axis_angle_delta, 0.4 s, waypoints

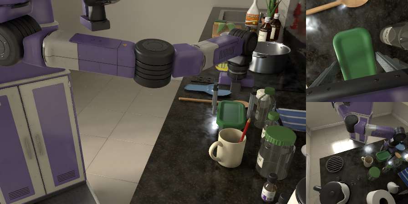R 527 634 976, 0 0 -100, 70 71 0, 110. Camera 1145 -46 1507, -76 43 -49, 50 87 -1

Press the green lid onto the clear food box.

position: -0.1 -0.1 3.2; rotation: 0.64 0.77 -0.01 0.9; gripper: 11.0
